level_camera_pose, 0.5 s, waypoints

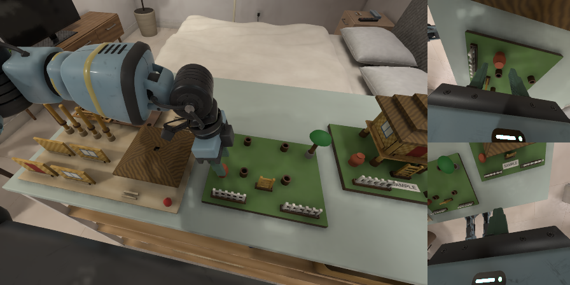R 404 186 148, 1 100 0, 98 -1 -21, 0. L 22 390 253, 27 96 -5, 20 -1 98, 46. Base. Head 12 51. Camera 465, 0 78 63, 100 0 0
R601547287501600500598499479000 L505598313527596495520499598046 B500500500 E500500

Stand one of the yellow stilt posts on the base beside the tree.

R601547287500600500598500480000 L491589319521598498546492588032 E498499
